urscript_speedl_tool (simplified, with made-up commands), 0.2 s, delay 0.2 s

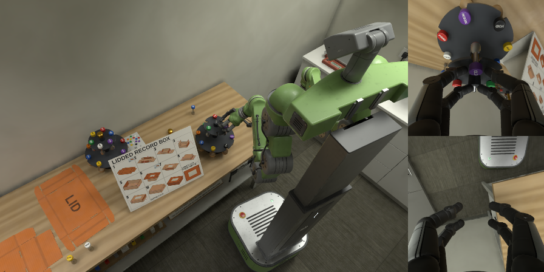R 594 1176 1138, 0 100 0, -90 0 -44, 46, tips 18 -31 146, 18 31 147, -18 31 147, -18 -31 147. L 144 1115 947, -55 81 20, -35 0 -94, 28, tips 18 22 146, 18 -22 146, -18 -12 143, -18 11 143. Base. Camera 1324, 3 79 61, 100 -4 0

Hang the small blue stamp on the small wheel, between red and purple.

right: speedl(in_tool([0.000, 0.000, 0.000, 0.00, 0.00, 0.00]), a=5)
right: rq_move(162)
right: set_thumb([0.000, 0.000, 0.000])
right: set_index([0.000, 0.000, 0.000])
right: set_middle([0.000, 0.000, 0.000])
right: set_ring([0.000, 0.000, 0.000])
left: speedl(in_tool([-0.034, -0.010, -0.047, 0.03, 0.01, 0.01]), a=5)
left: rq_move(171)
left: set_thumb([0.004, 0.011, 0.005])
left: set_index([0.000, -0.006, 0.003])
left: set_middle([0.000, -0.019, 0.003])
left: set_ring([0.000, 0.019, 0.003])
set_base([0.000, 0.000, 0.00])
